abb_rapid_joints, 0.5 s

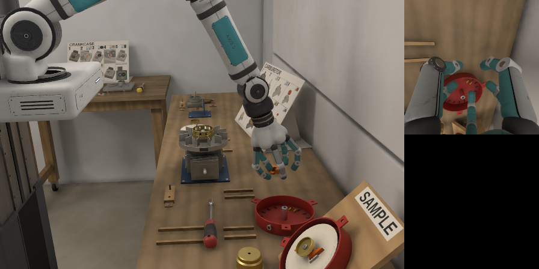R joints -8 55 98 -5 9 64, 665 80 942, 31 3 -95, 59 -79 17, 63, tips 0 -40 147, 38 -12 146, 23 32 147, -23 31 146, -38 -12 146. Torso joints 888. Base. Camera 440 -1007 1446, 1 94 -34, 100 -2 -4
MoveAbsJ [-7.7,55.2,97.8,-4.7,8.8,64.3], vmax, fine, tool0;
g_MoveTo 62.9;
Set_thumb [0.0,-39.9,146.6];
Set_index [38.1,-12.5,146.3];
Set_middle [23.4,31.7,146.6];
Set_ring [-23.0,31.4,146.1];
Set_little [-37.5,-12.2,146.2];
Set_torso [888.5];
Set_base [0.0,0.0,0.0];

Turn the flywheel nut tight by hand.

MoveAbsJ [2.2,58.0,92.0,-1.8,21.8,54.5], vmax, fine, tool0;
g_MoveTo 63.1;
Set_thumb [0.0,-40.0,146.7];
Set_index [38.1,-11.8,146.4];
Set_middle [22.9,32.0,146.1];
Set_ring [-23.2,31.8,146.2];
Set_little [-37.8,-12.4,146.3];
Set_base [0.0,-0.1,0.0];
